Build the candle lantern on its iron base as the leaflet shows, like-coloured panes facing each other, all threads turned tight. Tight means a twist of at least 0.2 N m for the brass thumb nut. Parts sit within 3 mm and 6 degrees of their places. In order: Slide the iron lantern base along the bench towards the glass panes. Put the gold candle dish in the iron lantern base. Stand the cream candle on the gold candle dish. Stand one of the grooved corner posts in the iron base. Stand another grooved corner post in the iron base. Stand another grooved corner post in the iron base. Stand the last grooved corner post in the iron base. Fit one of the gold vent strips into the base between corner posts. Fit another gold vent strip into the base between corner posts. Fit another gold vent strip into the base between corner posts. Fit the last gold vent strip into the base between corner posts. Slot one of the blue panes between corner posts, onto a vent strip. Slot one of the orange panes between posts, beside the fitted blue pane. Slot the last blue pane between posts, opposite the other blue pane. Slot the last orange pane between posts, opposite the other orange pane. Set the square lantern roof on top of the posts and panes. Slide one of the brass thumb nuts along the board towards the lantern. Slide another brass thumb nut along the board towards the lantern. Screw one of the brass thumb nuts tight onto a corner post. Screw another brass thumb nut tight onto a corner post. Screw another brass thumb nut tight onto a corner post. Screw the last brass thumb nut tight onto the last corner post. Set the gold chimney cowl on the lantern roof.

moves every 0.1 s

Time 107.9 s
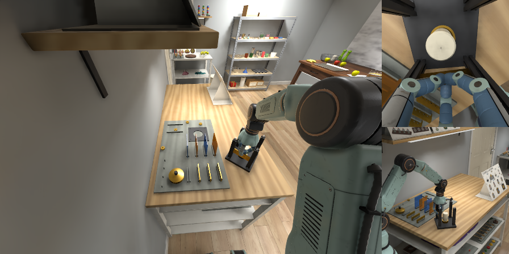C541 R574640358499600497529497404000t500494646i506502645m492506647e563527290 E495541

R499528500
R500520499
R500514499
R500510500
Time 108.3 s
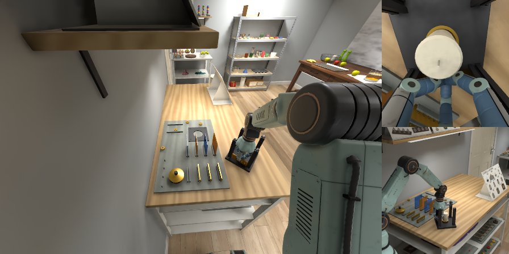C541 R574650358499600497529497404000t500494646i506502645m492506647e564530294 E495541

R500505500
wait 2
Rt500510494i488494492m514491491
R500500500t500501500i499500500m501500500
Rt500498500i502501500m498501500
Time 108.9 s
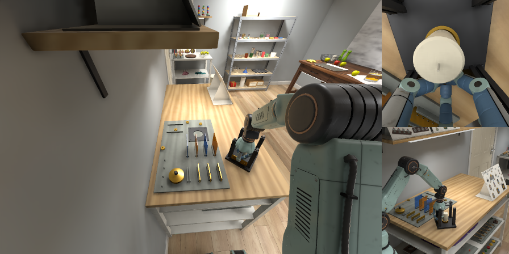C541 R574651358499600497529498404001t500492646i506501645m491506647e564531295 E495541

R500498500t500496500i503502500m497502500
R500489499t500493499i505504500m495503499
R500478500t500493500i505505501m494502499
R500467500i505505502m497501500
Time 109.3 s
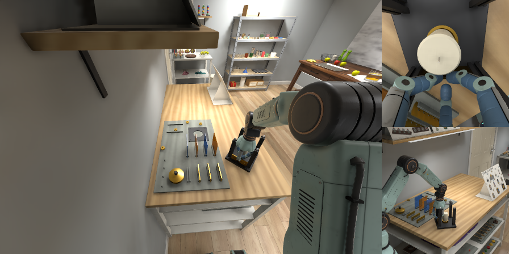C541 R574646358499600497529498404012t500486646i511505645m486509646e563529292 E495541

R500460500
R500457501
R500458501i501501500m500499500
R500457501
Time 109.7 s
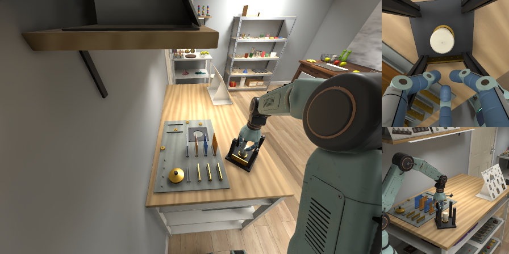C541 R574628358499600498529498404017t500483646i514508647m485509647e562523284 E495541

R499460499499498500500t500498500i502501500m498500500
R491470496499487500500m499501500
R482482493500474500500t500498500i502501500m499501500
R476494490500465501500
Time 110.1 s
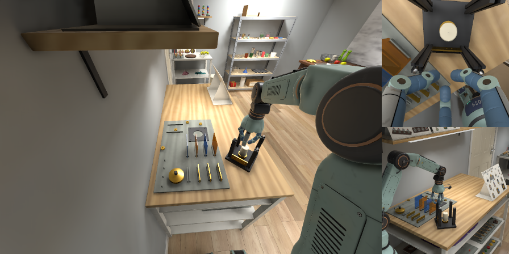C541 R570615356500600497548498412021t500482646i516509647m484509647e560519278 E495541

R475502490500462501500
R474507490500461501500
R473509489501461501500
R473509489501461501500
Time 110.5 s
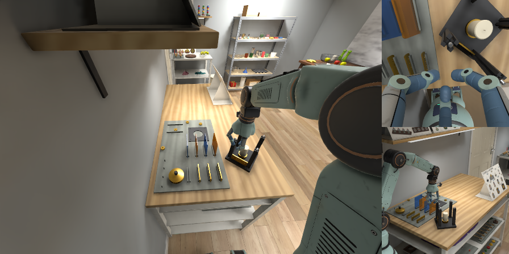C541 R559617352500600498588499452022t500481646i516509646m484509647e557517274 E495541

R474509489500460501500
R474511489500461501500
R474512490500462501500
R474512489500461501500
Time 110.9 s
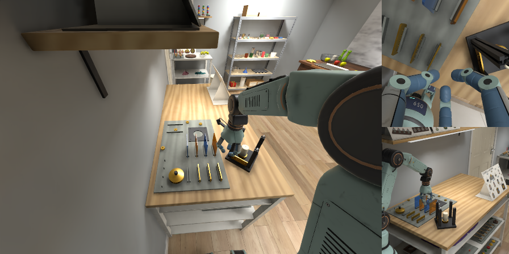C541 R547622347500600498599500510022t500481646i516509646m484509647e554516272 E495541

R474513489501461501500
R474514489501461501500
R474515489500461501500
R473518489500461501500
